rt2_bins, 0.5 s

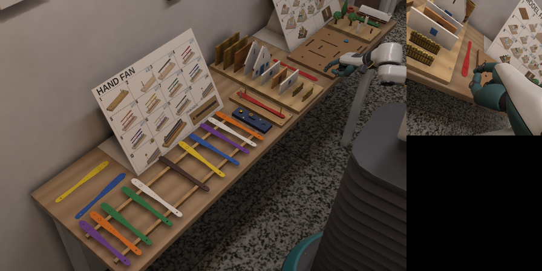R 362 -357 831, 17 -4 -99, 95 -24 17, 0, tips 33 78 95, 29 110 121, 5 40 64, -10 38 58, -22 38 55. Base. Camera -3 984 1866, 41 -56 -72, -81 -59 0

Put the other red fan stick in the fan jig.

0 176 125 118 128 128 128 255 128 128 128 128 128 128 128 128 128 128 128 128 128 128 128 128 128 128
